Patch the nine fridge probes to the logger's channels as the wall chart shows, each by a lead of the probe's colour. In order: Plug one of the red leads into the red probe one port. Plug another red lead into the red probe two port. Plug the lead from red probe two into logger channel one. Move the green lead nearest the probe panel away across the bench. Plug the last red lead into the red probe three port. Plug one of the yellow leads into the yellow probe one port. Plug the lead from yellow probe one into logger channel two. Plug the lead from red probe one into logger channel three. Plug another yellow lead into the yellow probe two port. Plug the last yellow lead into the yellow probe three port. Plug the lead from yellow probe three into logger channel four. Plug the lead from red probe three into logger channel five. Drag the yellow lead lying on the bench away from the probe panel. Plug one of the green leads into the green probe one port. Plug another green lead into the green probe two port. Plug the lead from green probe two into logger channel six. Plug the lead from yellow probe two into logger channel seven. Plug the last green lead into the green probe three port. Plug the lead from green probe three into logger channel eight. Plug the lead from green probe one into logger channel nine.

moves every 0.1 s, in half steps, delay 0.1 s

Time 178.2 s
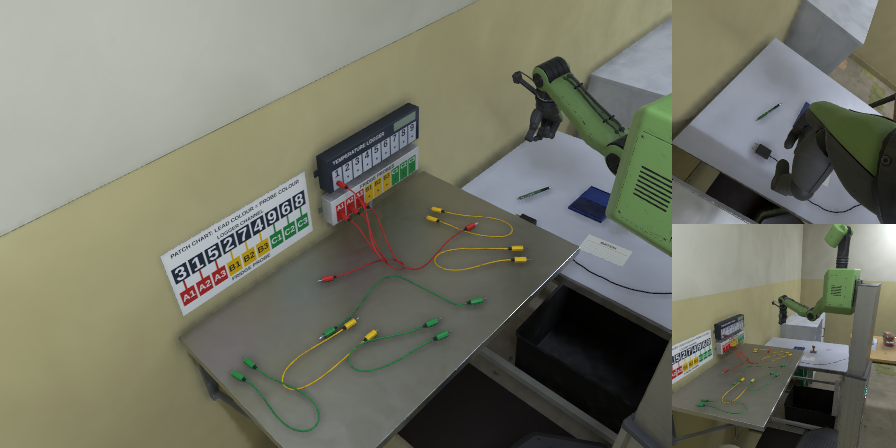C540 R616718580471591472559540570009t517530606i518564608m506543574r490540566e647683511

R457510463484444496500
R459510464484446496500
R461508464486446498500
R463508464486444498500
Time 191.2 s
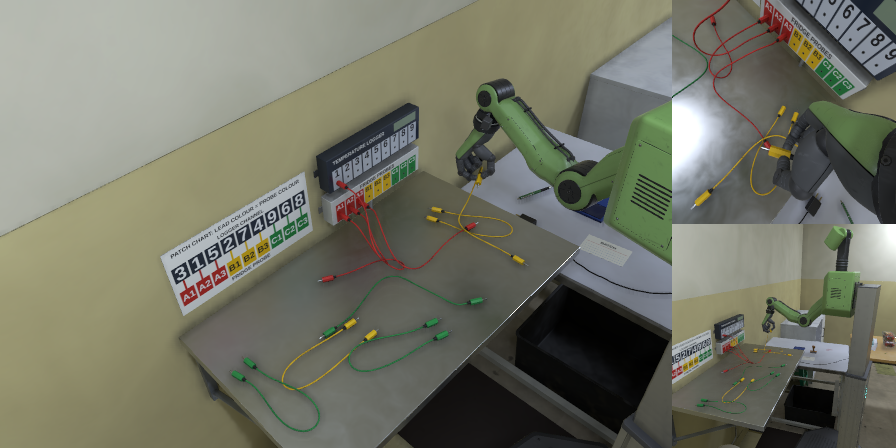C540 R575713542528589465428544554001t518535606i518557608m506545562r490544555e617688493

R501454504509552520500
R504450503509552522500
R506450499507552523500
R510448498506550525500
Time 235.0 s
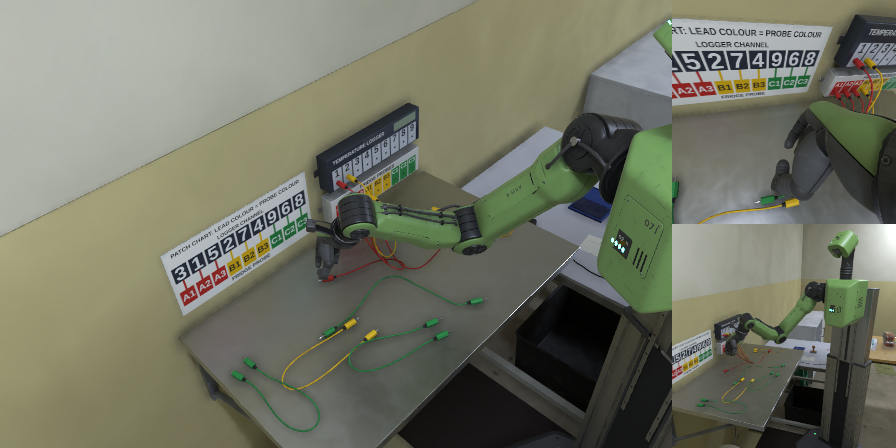C540 R475719476474594479481516597009t517530606i518564608m507544574r490540566e557701483

R533538597532480471500
R531540598530482471500
R526546592526484472500
R515556575516488476500
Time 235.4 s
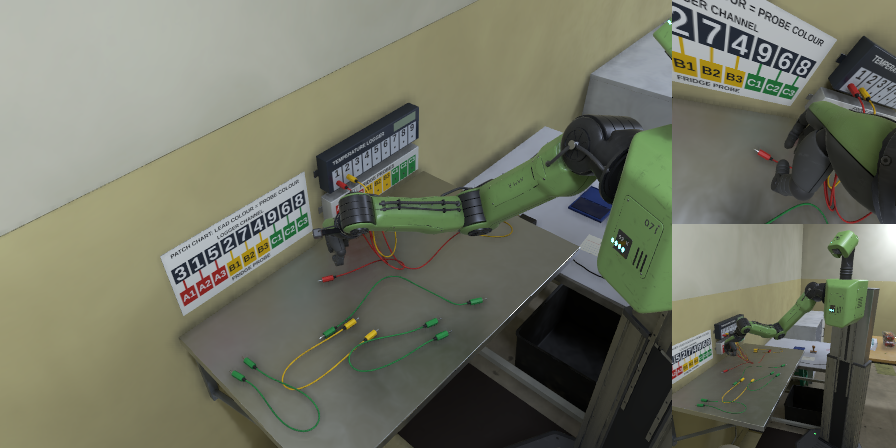C540 R482729496496600497470501595009t517530606i518564608m507544574r490540566e562698494

R505566554509490483500
R498560526501494492500
R495546507498498498500
R496524498
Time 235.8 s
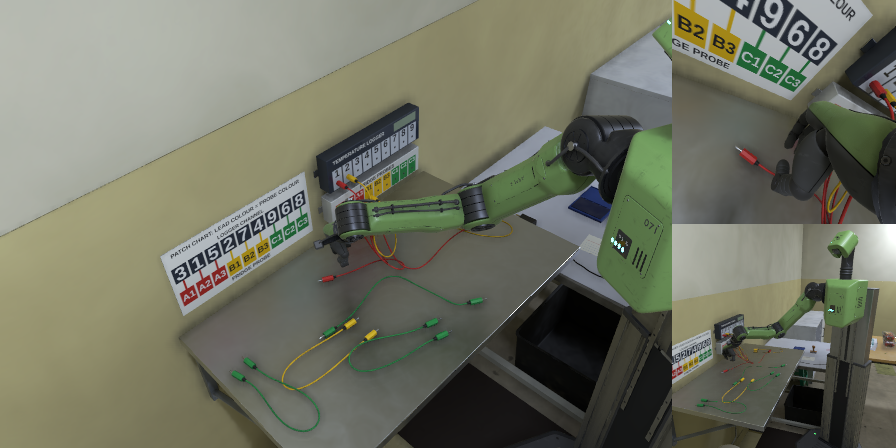C540 R483741503504600499465502594009t517530606i518564608m507544574r490540566e563699494

hold
hold
hold
R496508502499500510500
R490516505498500522500
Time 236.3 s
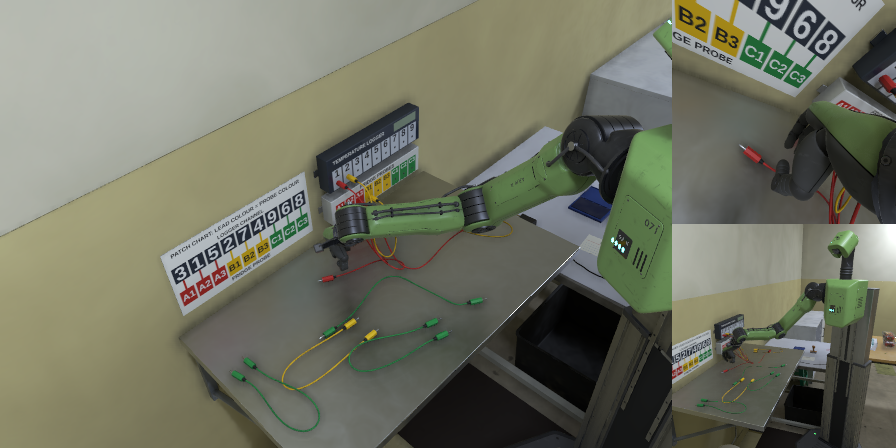C540 R482742503503600499465502594009t517530606i518564608m507544574r490540566e564699494

R489522507495500535500
R486526505492500545500
R490528497486498547500
R493526489482496544500
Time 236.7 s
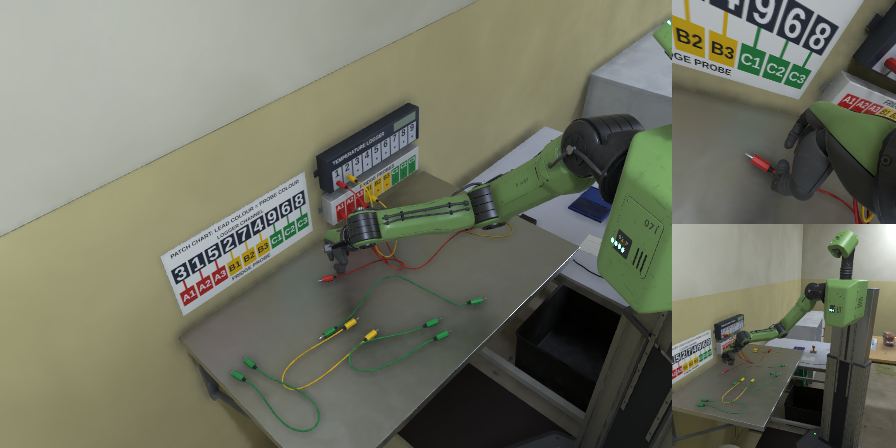C540 R479747504477597494465497594009t517530606i518564608m507544574r490540566e574700499

R493530487483496532500
R491536491485496517500
R493536495
R498530498496498500500
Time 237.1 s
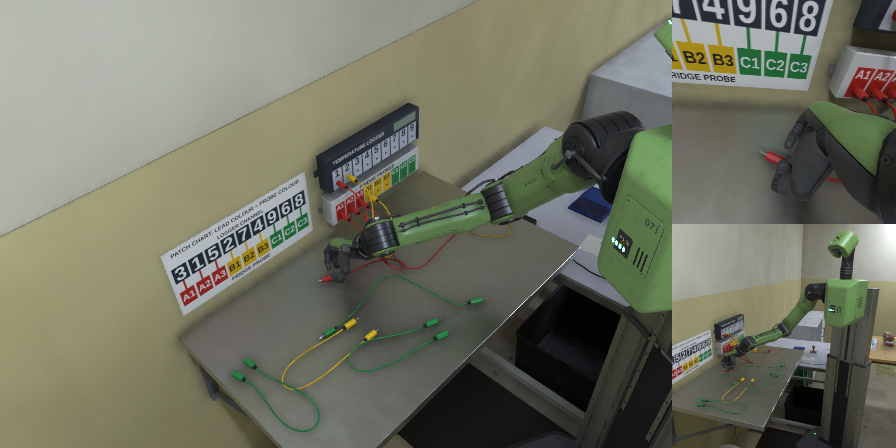C540 R476754502459590483463501593009t517530606i518564608m507544574r490540566e578702500

R500518498
Rt501504500i501496500
hold
Rt500504500i500496500
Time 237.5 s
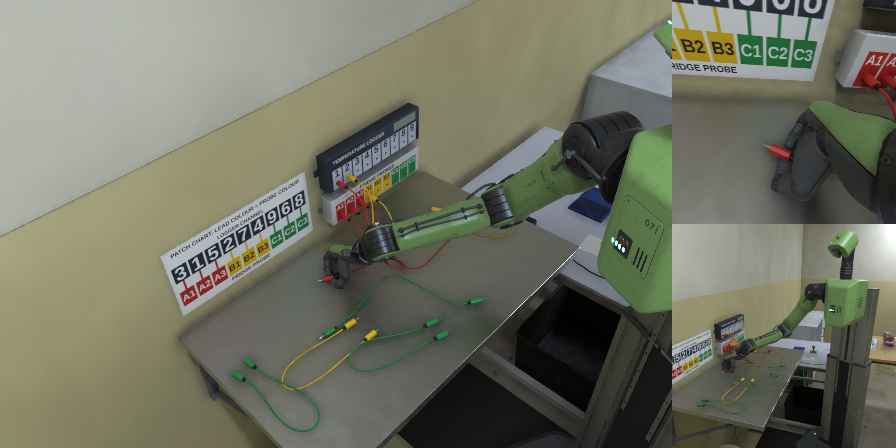C540 R476756501459589481462502593007t517531606i518563607m507544574r490540566e578702499

R500502500i500496500
Rt500502500i500496500
Rt500499499i500499499
Rt501504497i501496497m500500497r500500498
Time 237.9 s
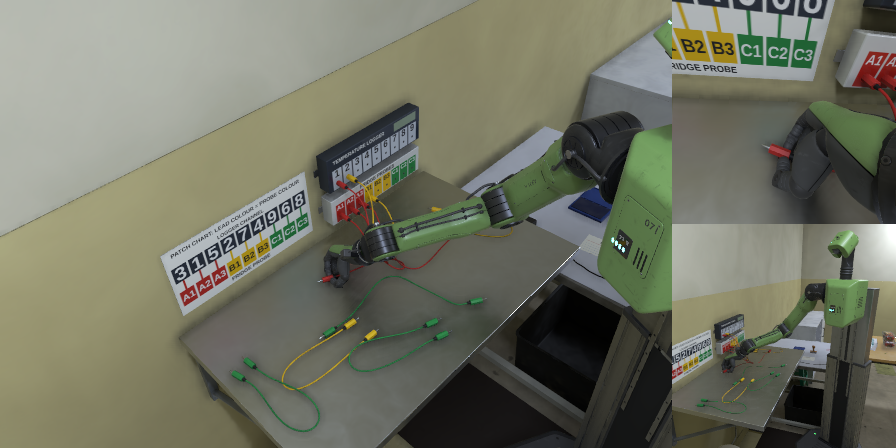C540 R476756501459589482462502593003t518533606i518559608m507544574r490540566e578702499

Rt501508495i502492495r500500497
Rt501505498i501495498m500500497
Rt500503500i500497500m500500497r500500497
Rm500500497r500500497
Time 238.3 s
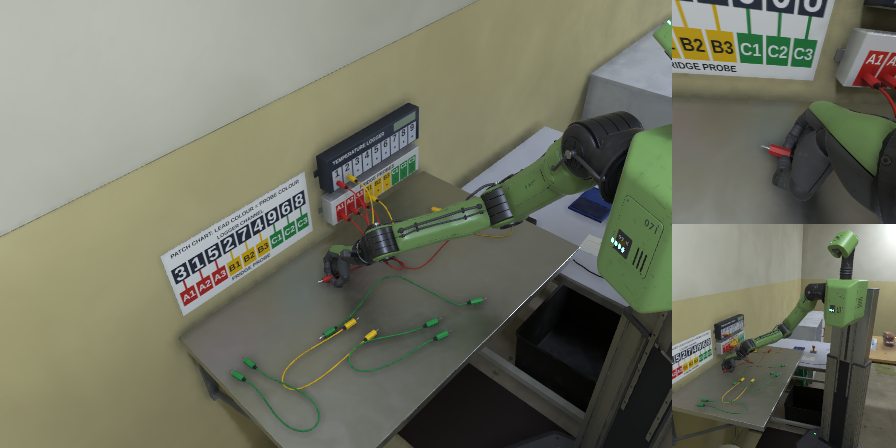C540 R476757502459590482462502593002t518534605i519558606m507544571r490540563e578702499

Rt500503499m500500497
Rt501504498i501495498m500500497r500501497
R500498500t501507497i501493497m500500497
R500486500502502500500t501513493i502488493m500500497r500501498
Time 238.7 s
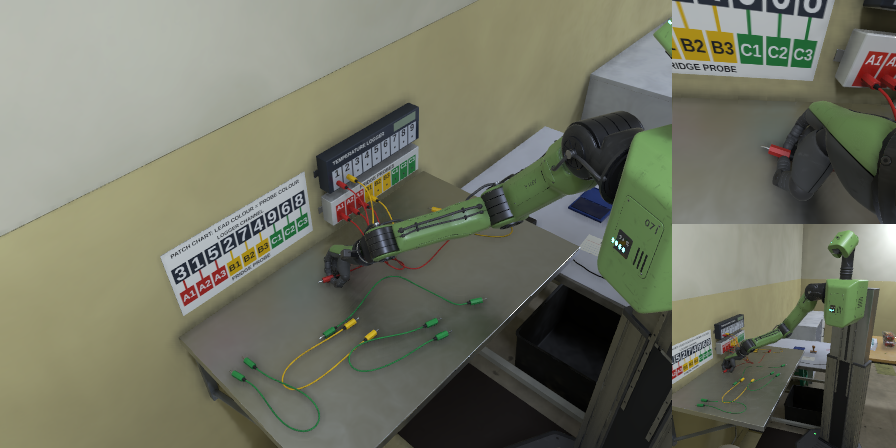C540 R476756501459590482462502593002t518534606i519558607m507544567r490541559e578702499

R498468500502502502500t502515492i503486492r500501498
R498454500504502504500t501511495i502490495m500501498r500501498
R500446496504504504500t502509496i502492496m500501498
R494434480500508504500r500501499
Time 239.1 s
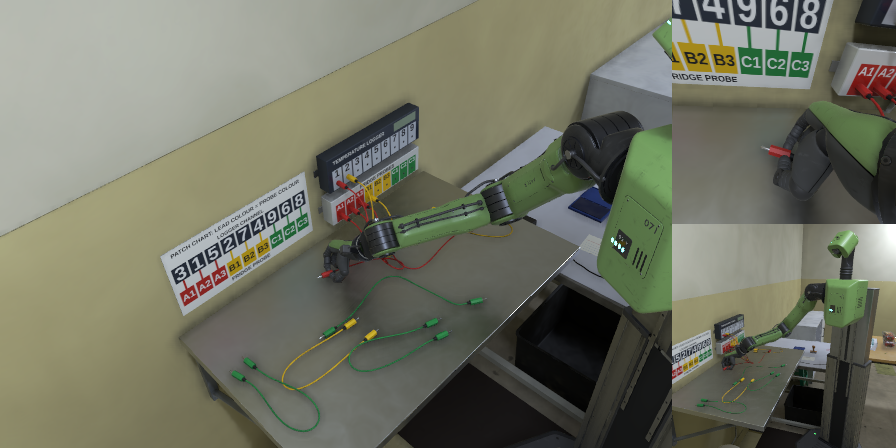C540 R476749502458589484464499593001t517535605i518558607m507544564r490542556e578700502

R490424461495512507500
R486422437485516507500t501510495i501490495
R487426421477520508500t502513493i502488493
R488428413473522508500t502515491i502486491
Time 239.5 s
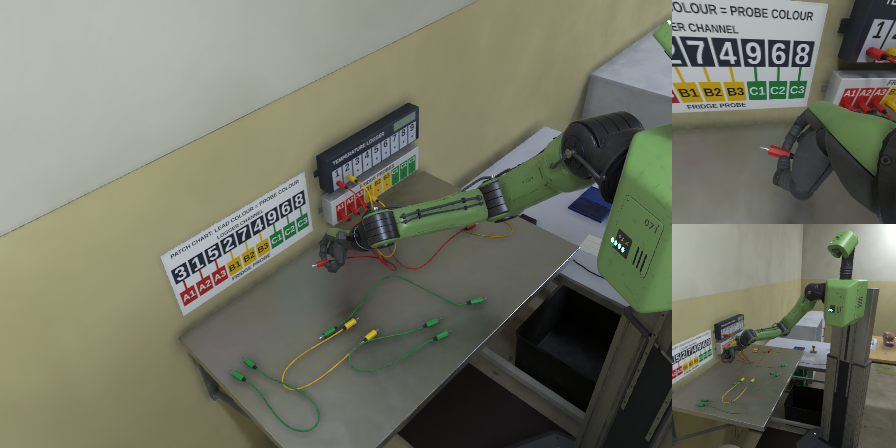C540 R474734492452586483473504596001t517535606i519558607m507545563r490543556e573701498

R492428412471522509500t503517490i501484489
R496428412470520507500t505519488i498484489
R500426414470518505500t506521487i502481487
R505428419472516504500
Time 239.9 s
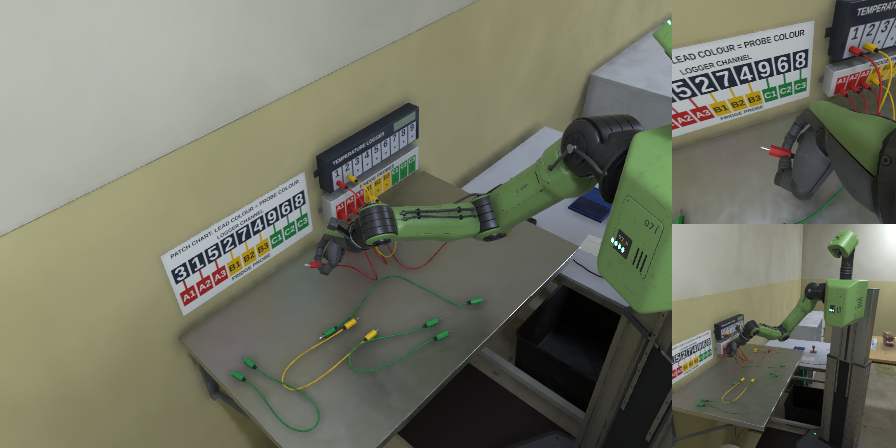C540 R472718474444578474488523596001t517535605i519557607m507545563r490543556e565704486

R508434429474514504500t503521487
R507450447480510502500
R507464463486508501500
R504482482t503519489i504482488
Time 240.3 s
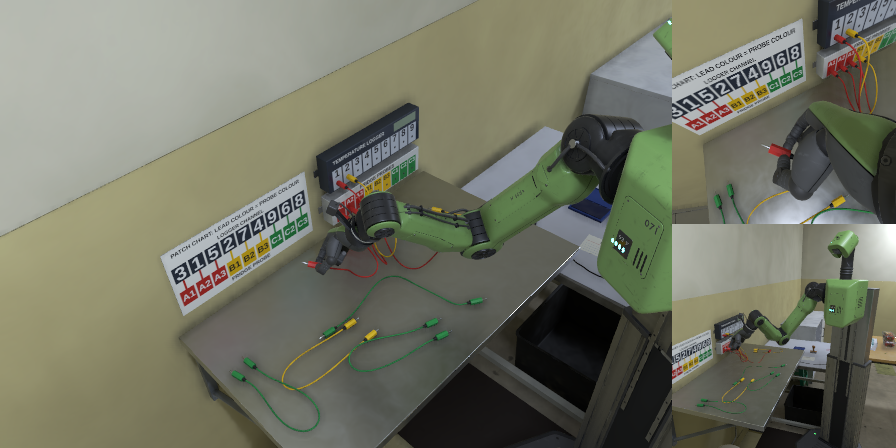C540 R474705460439572467496539592001t518536605i519557607m507545563r490543556e558704477

Rt502515492i503486491m500501499r500501499
R500500498t502510495i502490494m500501498r500501498
Rt502508496i502492495r500500499
R500500498500500500500m500499500
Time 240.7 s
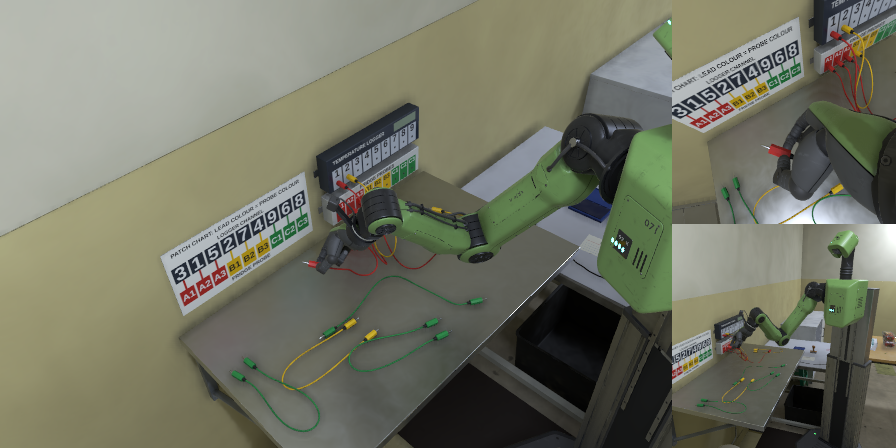C540 R474704459439571466497541591001t518535605i518558607m507546561r490544555e558704476

Rr500500501
hold
hold
hold
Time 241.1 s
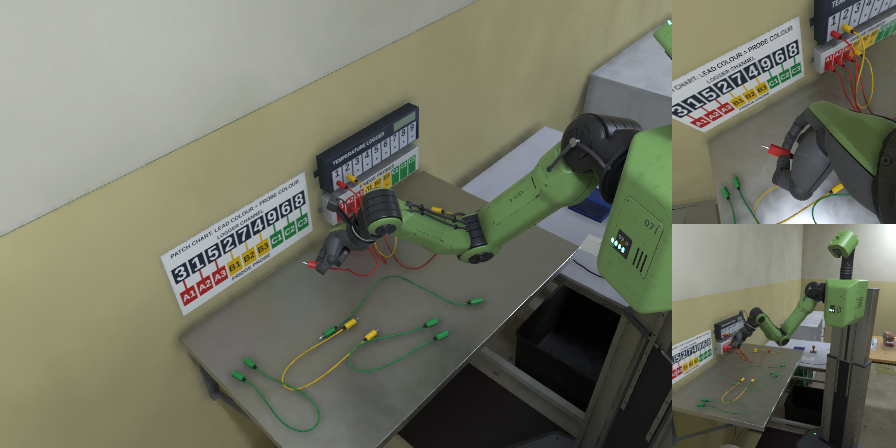C540 R474704459439571466497541591001t518535605i520558607m507545562r490544555e558704476

hold
B500500497
B500500488
B500500474
B500500460
B500500448
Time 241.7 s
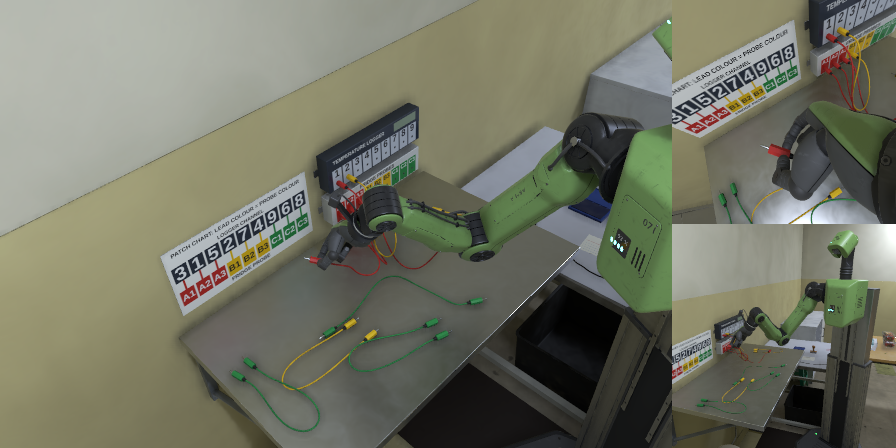C540 R476704466437571469501541591001t518535605i520558607m507545562r490544555e562704481

R500500502 B500500438
R500500502 B500500430
B500500425
B500500421
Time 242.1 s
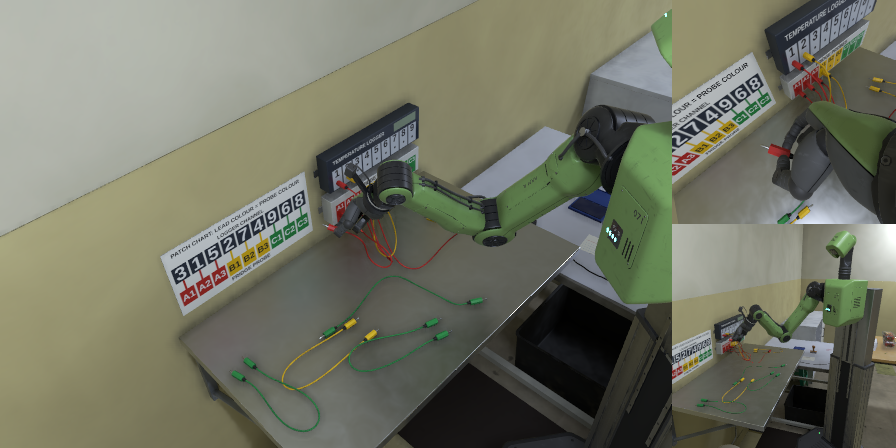C540 R488704494433571481518540590001t518535605i520558607m507545562r490544555e576704493

B500500422
B500500425
B500500430
B500500437
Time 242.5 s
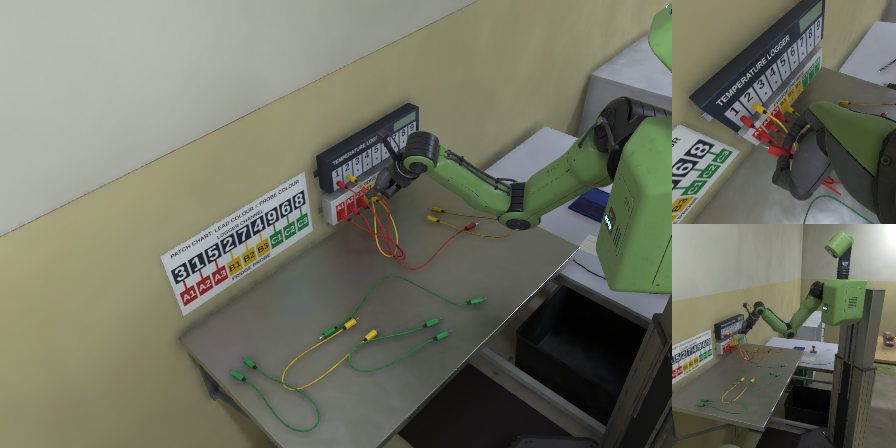C540 R509704524430571497538541583001t519535605i520558607m507545562r490544555e594704503

B500500448
B500500459
R499500498 B500500472
B500500486
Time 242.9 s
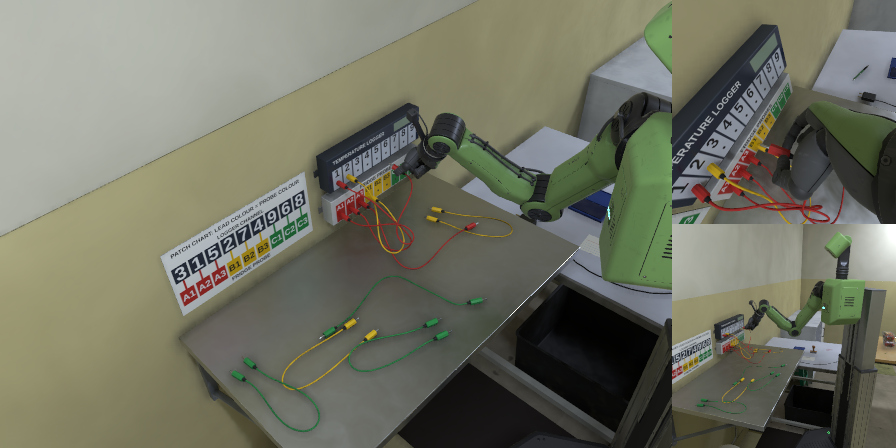C540 R526704540430571507549541577001t519535605i520558607m507545562r490544555e605704507

R497500497
hold
hold
hold
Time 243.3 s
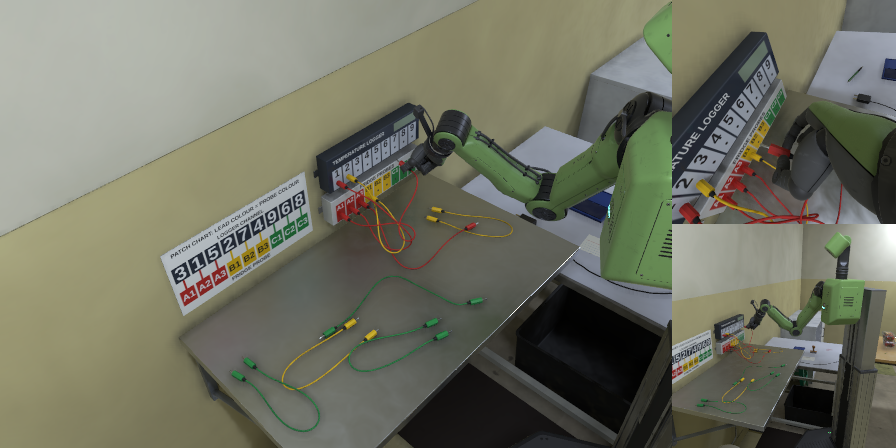C540 R527704541430571508550541576001t519535605i520558607m507545562r490544555e605705507

hold
R493494482498500507500
R483492467492502512500
R466506460481508508500
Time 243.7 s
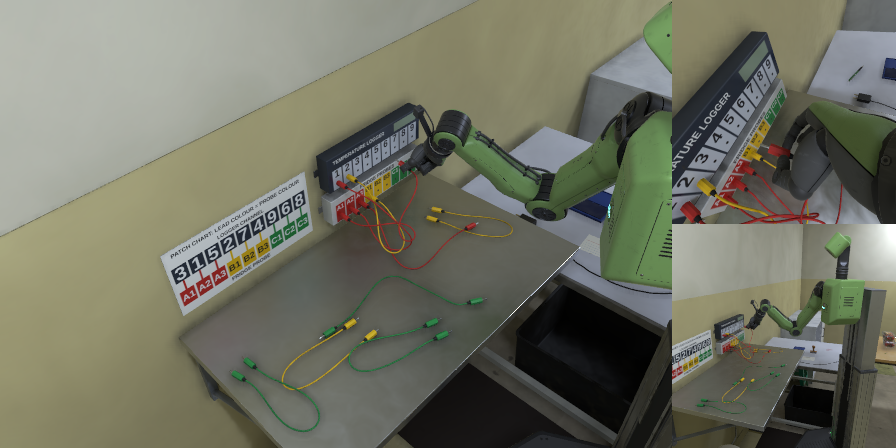C540 R526703539428569507549543576001t519535605i520558607m507545562r490544555e604705505

R450524463470514502500
R442532484469514492500
R441532508476510484500
R453522522484506485500t502509496i501490494m500500501
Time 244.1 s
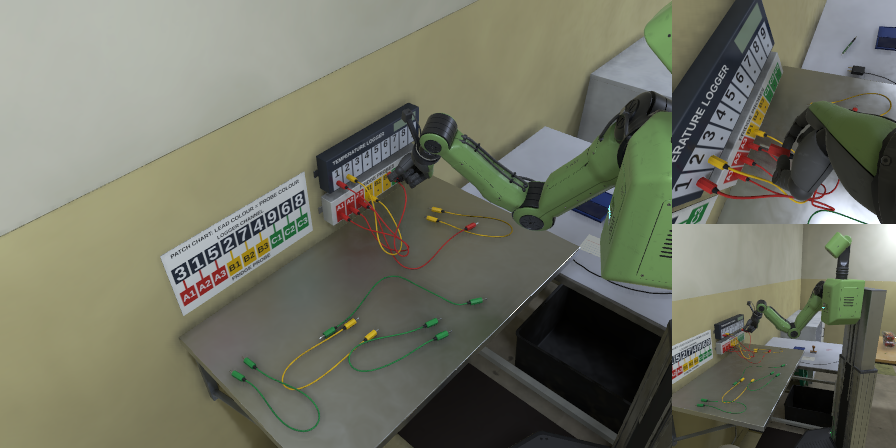C540 R516708533429571501556555562001t519535605i520558607m507545562r490544555e590702500

R468512527490502488500t502512494i501488492
R480504525495500491500t502514493i502486491
R483502523498500494500t502512494i500488492
R489502512t502508496i498491494
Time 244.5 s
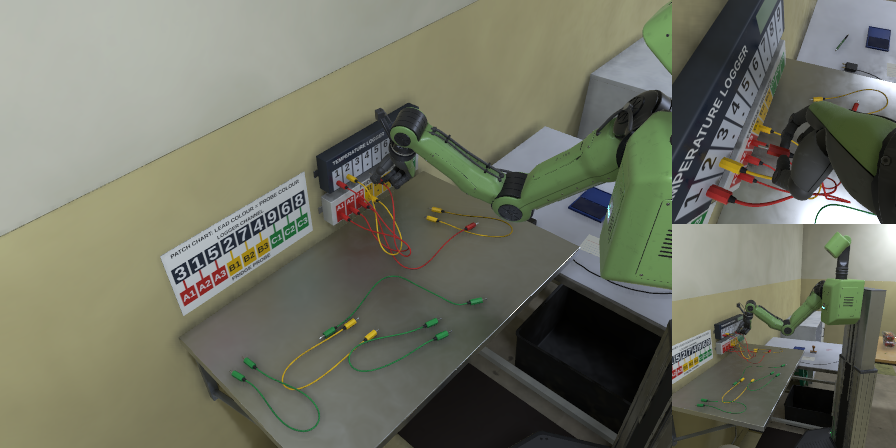C540 R509711539436577497562554557001t518535605i521558607m507545563r490544555e583697502

Ri501491495
Ri502492495
hold
hold
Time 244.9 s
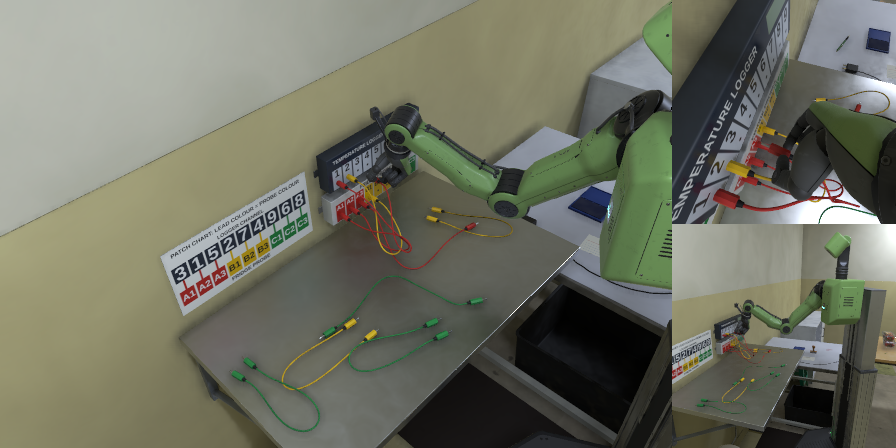C540 R508711540436577496562554557001t519535605i519558607m507545563r490544555e582696502

hold
R500500503
hold
hold
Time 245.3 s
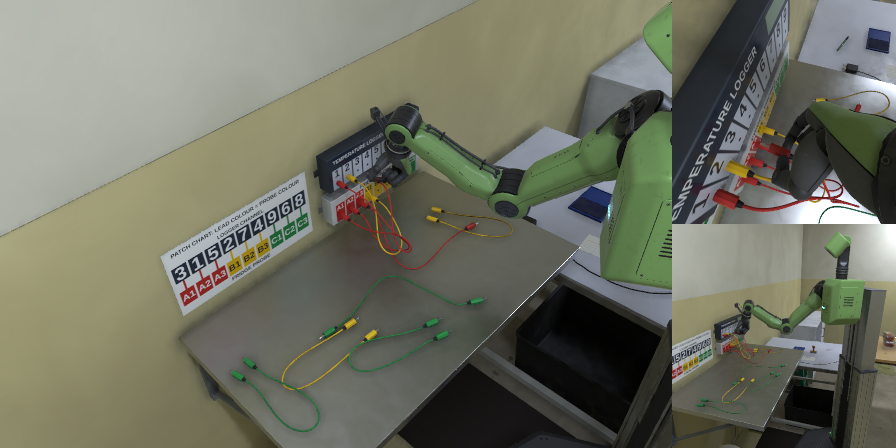C540 R508711540436577497562554557001t519535605i519558607m507545563r490544555e583696502

hold
hold
R491502508499498498500
R480502517500496497500
R476502521500494497500
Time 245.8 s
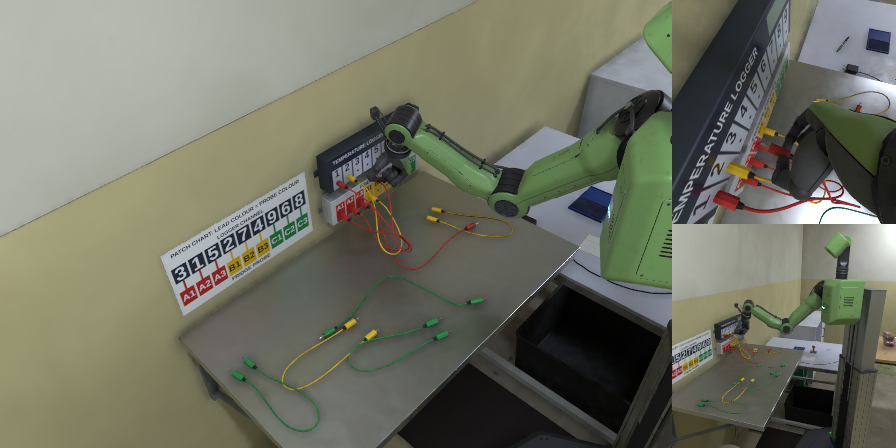C540 R507712541437578496562554557001t519535605i520558607m507545563r490544555e581695503

R477502519502494499500
R485502513
R492500509
R497500505500500500500
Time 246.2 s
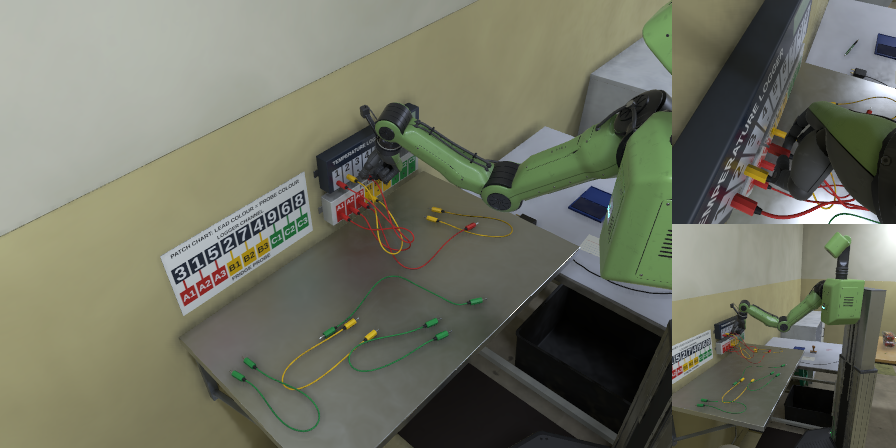C540 R503712544438578494561553559001t519535605i520558607m507545563r490544555e578692504

R497500505
R495500504
R495498504
hold
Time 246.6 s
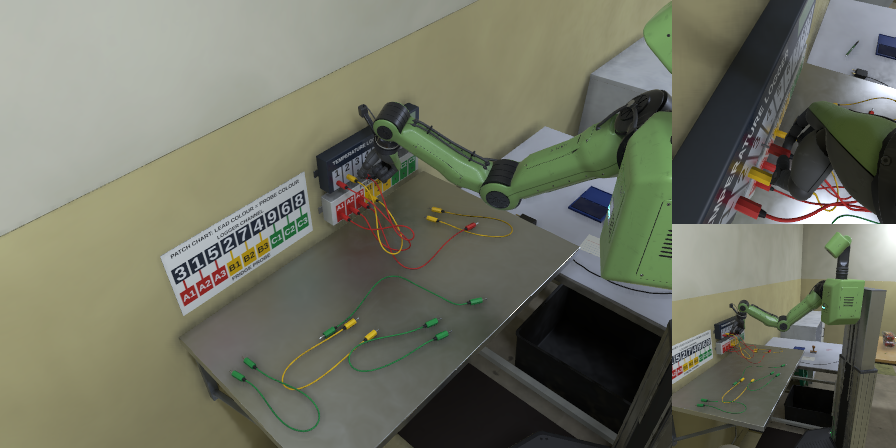C540 R502712545438578494561553559001t519535605i520558607m507545563r490544555e578691504

Rt501510496i501490494
Rt502512495i502488493
Rt502514493i502486491
R498500501i503487493
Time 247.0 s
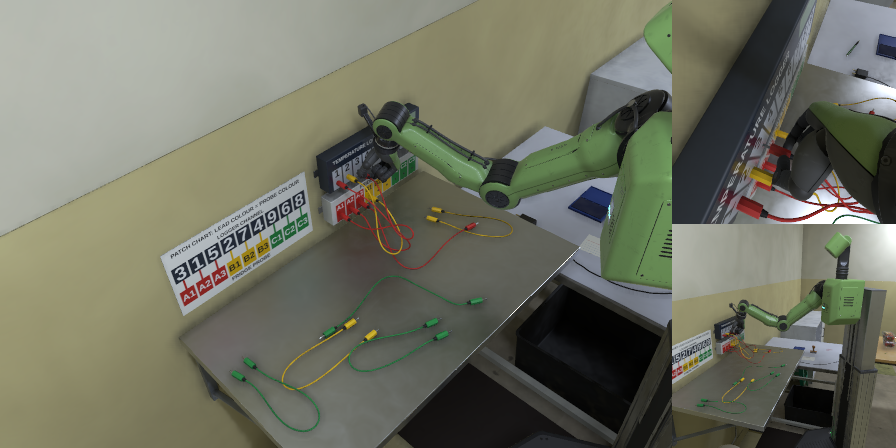C540 R502712545438578494560553559001t518535605i519557606m507545563r490544555e578691504

R495498507t502515492i503485491
R492494512t503517491i504483489
R488496513t503519489i504482487
R488498513t504520488i505481486
